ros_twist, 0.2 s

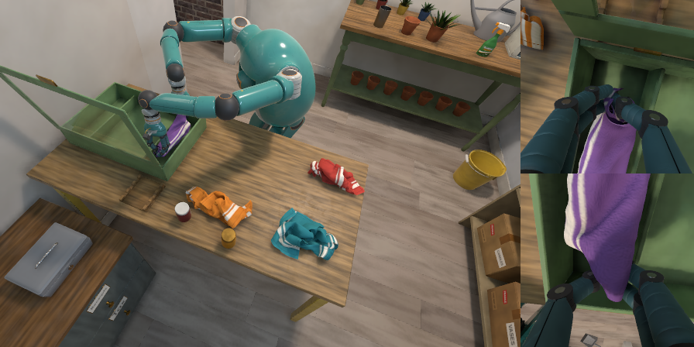R 480 3 99, -1 1 -100, 78 -63 -2, 0, tips 0 -7 146, 12 6 148, -12 -1 146. L 648 177 101, 10 28 -96, 76 -64 -11, 0, tips 0 8 146, 12 -1 146, -12 -4 148. Base. Camera 701 985 1021, -35 -47 -81, -87 48 9

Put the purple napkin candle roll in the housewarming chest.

right_twist: {linear: {x: -0.005, y: 0.005, z: -0.058}, angular: {x: 0.00, y: 0.00, z: 0.00}}
right_gripper: {position: 0.000}
right_thumb: {thumb_x: 0.000, thumb_y: 0.000, thumb_z: 0.000}
right_index: {index_x: 0.000, index_y: 0.000, index_z: 0.000}
right_middle: {middle_x: 0.000, middle_y: 0.000, middle_z: 0.000}
left_twist: {linear: {x: 0.003, y: -0.004, z: -0.061}, angular: {x: 0.09, y: 0.07, z: 0.00}}
left_gripper: {position: 0.000}
left_thumb: {thumb_x: 0.000, thumb_y: 0.000, thumb_z: 0.000}
left_index: {index_x: 0.000, index_y: 0.000, index_z: 0.000}
left_middle: {middle_x: 0.000, middle_y: 0.000, middle_z: 0.000}
cmd_vel: {linear: {x: 0.000, y: 0.000}, angular: {z: 0.00}}
